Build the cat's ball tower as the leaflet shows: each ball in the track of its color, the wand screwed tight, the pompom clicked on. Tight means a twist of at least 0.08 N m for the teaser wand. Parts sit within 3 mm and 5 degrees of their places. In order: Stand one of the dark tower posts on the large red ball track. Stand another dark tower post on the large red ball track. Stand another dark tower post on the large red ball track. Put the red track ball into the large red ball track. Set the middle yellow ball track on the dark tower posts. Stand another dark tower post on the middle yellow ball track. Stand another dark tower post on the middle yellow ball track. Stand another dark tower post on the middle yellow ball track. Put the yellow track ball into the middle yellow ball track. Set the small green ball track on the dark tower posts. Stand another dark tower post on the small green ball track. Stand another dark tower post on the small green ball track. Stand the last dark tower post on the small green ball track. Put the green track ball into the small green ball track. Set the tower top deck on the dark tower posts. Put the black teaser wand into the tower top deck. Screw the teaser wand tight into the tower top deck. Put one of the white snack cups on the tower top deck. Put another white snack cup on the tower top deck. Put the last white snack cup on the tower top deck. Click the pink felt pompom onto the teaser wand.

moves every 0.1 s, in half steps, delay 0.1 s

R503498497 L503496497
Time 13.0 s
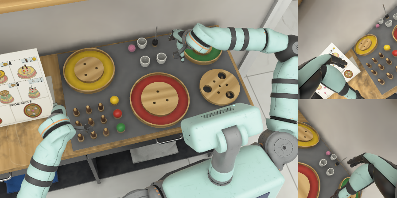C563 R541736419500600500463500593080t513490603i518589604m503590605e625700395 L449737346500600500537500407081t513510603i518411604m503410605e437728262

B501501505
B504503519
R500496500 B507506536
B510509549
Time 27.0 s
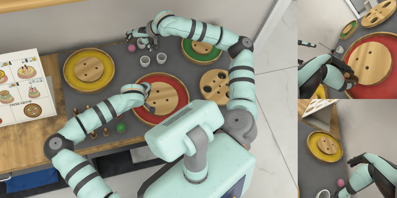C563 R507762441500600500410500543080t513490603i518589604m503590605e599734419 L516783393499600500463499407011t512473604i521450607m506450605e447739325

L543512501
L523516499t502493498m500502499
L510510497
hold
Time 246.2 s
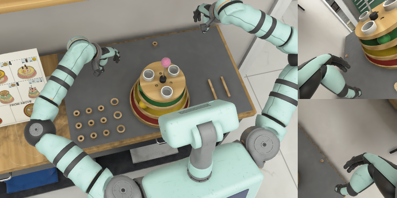C563 R560719433500600500466500594042t513512604i521566605m506566606e635702389 L479759415500600500428500430053t513494605i520428606m505429605e434728334

hold
hold
hold
hold
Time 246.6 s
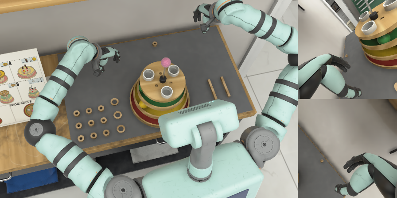C563 R560719433500600500466500594042t513512604i521566605m506566606e635702389 L479759415500600500428500430053t513494605i520428606m505429605e434728334

done
